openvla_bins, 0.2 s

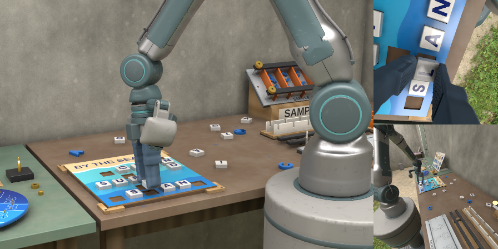R -76 127 1387, 9 99 11, 47 5 -88, 28. Base. Camera 528, 0 -97 -26

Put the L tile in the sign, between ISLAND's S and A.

128 128 129 128 128 128 1 128 128 128
